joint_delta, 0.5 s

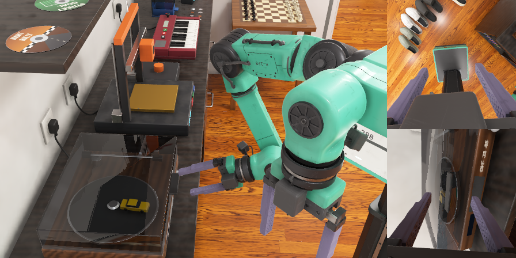R joints 27 82 -128 110 -38 -96 80, 208 -462 123, 61 -69 -39, -28 28 -92, 67. L joints 116 18 -89 104 116 -93 87, 390 -34 428, 0 0 -100, 0 -100 0, 80. Torso joints 843. Camera 738 153 907, -53 -60 -60, -75 66 0

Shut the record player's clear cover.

R409537528600441414482513 L500499500497500499499500
